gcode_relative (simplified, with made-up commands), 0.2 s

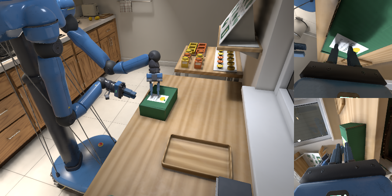R 420 -110 109, 83 -52 -21, -18 11 -98, 13. L 551 -112 102, -11 -49 -87, 98 -21 0, 30. Base. Camera 399 -1069 728, 9 82 -56, 99 -15 -6

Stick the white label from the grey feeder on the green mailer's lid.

T1 G91 G1 X-10.4 Y7.0 Z3.2 A0.0 B0.0 C0.0 S47.4
T2 G91 G1 X10.3 Y13.4 Z26.9 A-1.1 B0.2 C2.0 S30.0
